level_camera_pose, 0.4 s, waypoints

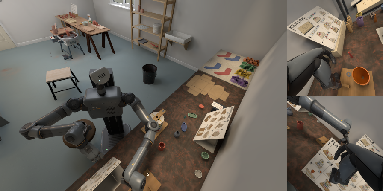R -269 840 257, 0 100 1, 81 0 -58, 14, tips 17 25 107, 26 67 109, 6 44 75, -13 40 67. L -29 982 13, 0 100 0, 13 0 99, 17, tips 18 -22 107, 26 -67 108, 6 -44 75, -13 -40 66. Base. Camera 1859, 3 72 69, 100 -4 0
R433710314500600501581500442014t500500500i500500500m500500500r500500500 L493745253500600500513500599017t500500500i500500500m500500500r500500500 B500500500

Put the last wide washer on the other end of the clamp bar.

L493768252500600499511501599017t500499500i500498501r500500501
